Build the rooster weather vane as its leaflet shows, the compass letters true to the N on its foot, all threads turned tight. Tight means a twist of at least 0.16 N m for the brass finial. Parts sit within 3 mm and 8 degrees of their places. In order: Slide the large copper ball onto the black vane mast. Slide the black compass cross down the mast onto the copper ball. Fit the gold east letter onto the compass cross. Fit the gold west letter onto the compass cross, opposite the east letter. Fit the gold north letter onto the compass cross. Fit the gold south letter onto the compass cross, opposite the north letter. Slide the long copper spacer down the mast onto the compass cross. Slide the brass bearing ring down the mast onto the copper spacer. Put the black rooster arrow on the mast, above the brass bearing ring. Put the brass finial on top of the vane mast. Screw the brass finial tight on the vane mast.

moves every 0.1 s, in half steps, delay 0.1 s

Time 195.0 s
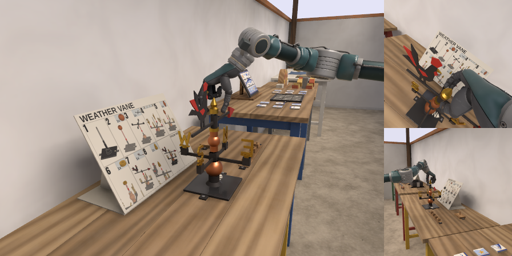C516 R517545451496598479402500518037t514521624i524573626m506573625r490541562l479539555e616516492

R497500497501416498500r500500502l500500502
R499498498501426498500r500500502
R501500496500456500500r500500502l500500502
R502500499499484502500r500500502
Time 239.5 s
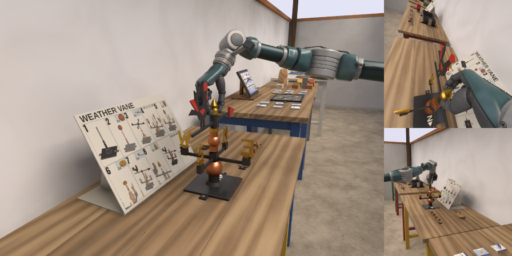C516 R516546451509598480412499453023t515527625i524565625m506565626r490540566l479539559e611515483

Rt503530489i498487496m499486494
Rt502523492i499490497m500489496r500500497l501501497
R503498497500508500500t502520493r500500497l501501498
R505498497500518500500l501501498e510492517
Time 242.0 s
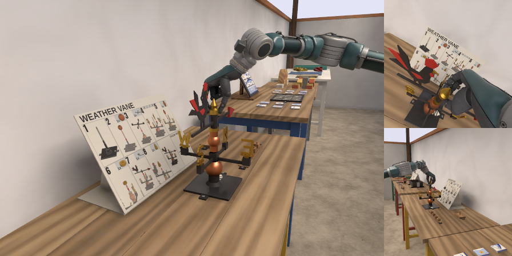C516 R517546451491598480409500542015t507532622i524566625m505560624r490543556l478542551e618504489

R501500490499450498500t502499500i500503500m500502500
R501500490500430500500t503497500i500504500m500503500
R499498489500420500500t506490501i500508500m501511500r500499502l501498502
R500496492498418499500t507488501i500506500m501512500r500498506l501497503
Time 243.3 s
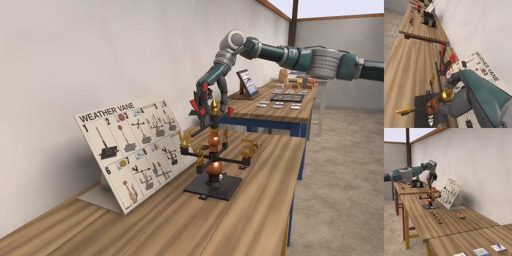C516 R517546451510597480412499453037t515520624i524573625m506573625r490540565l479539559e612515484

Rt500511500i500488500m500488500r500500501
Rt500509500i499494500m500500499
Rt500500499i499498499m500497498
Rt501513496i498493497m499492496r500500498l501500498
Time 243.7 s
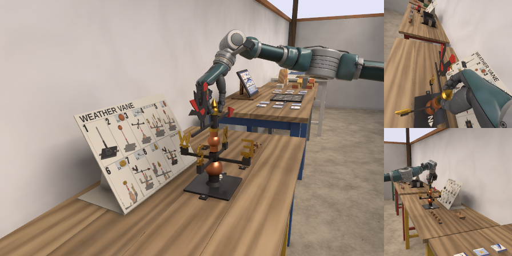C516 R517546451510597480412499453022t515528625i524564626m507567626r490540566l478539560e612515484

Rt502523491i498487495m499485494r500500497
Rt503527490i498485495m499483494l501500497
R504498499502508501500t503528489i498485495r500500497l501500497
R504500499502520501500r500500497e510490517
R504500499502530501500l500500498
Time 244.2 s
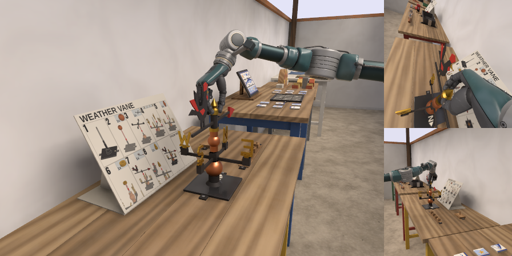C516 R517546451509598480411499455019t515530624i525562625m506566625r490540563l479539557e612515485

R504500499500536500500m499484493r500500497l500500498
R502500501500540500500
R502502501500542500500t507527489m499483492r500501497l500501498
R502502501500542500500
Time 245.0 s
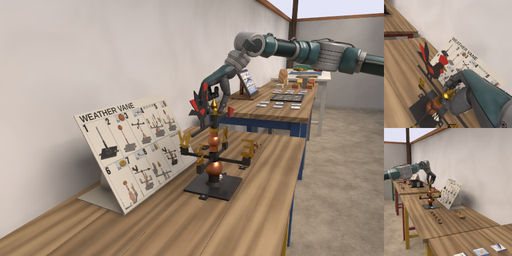C516 R517546449498598478400500507016t513531623i525558624m506567626r490541557l479540552e618508492

R502500509500544500500
R503500511502540501500t503525490i497491497m499477491l500501499
R505498512502532501500t499522491m497477490r500502499
R506498514500522500500
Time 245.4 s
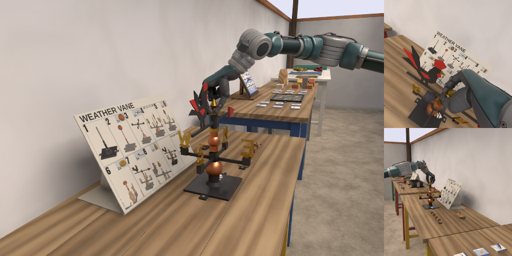C516 R516546448492598479406500535006t522538622i523554623m508566626r490542557l478541551e617503489

Ri499492497m498482493
Rt495509497i499492497
Rt494507497i499492497m500484494
Rt494504498i499494497m499485494
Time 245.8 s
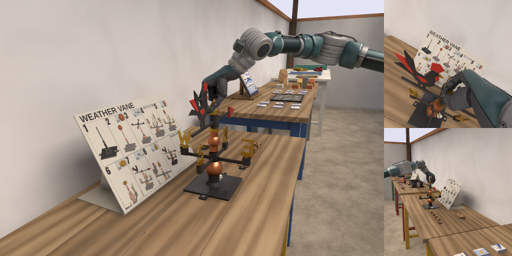C516 R515546448490597480410499543000t524548619i523554624m507564626r490543556l478542551e617503489

R511500513t493499501i500498499m499490496r500499501l500500501
R511496513t491482504i501512501m500503498r500499502l501498503
R513486514t490467506i502522502m500515499r500497506l501497505
R514474516t489463505i502524501m500516499r500498506l500498504
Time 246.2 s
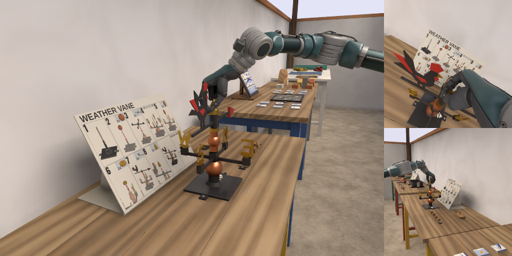C516 R516545449490597480410500544003t526545619i524560625m507566625r490542557l478541553e617502489

R512460518t488465502i500519500m499517500l500499503e505482497
R507440512t496485500i499509500m499508500l500500502e503470490
R508428515t500496500m499503500r500500502
R516426523t501503500r500500502l501500502
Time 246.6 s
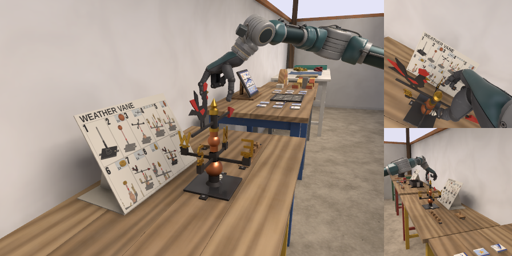C516 R518535454490597480410500544061t513507624i524583626m506584625r490540563l478539557e620498489

R523434537r500500502
R528444549r500500502l501500502
R525460544501500498500
R520474533
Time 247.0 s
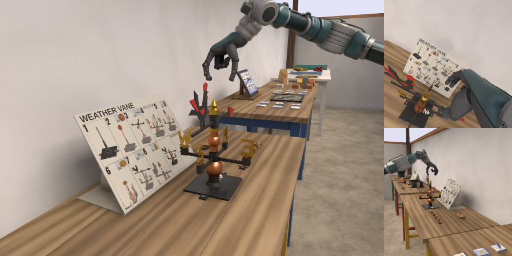C516 R523521463490597480410500544058t515510624i524583626m506583625r490540565l479539559e624493493

R510488515
R505496504
hold
hold
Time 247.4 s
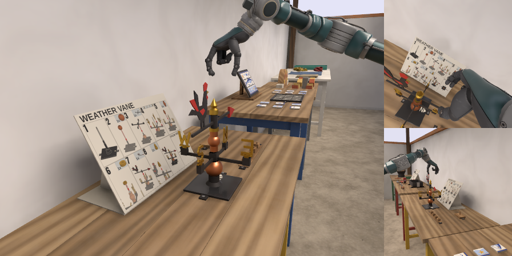C516 R524519466491598480410500544058t515510624i524583626m506583625r490540566l479539559e626493495

hold
hold
hold
hold
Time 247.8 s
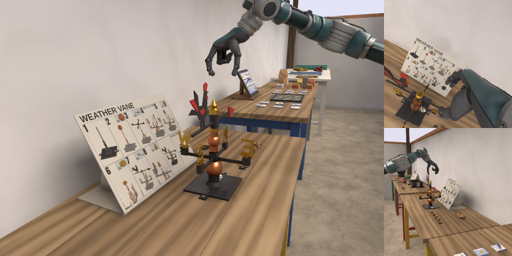C516 R524519466491598480410500544058t515510624i524583626m506583625r490540566l479539559e626493495

hold
hold
hold
hold
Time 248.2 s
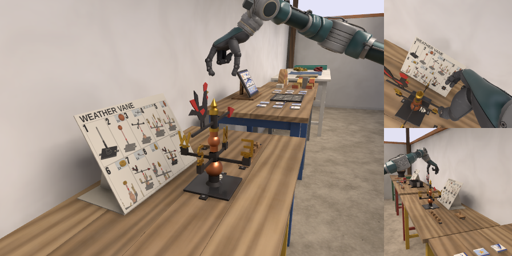C516 R524519466491598480410500544058t515510624i524583626m506583625r490540566l479539559e626493495

done
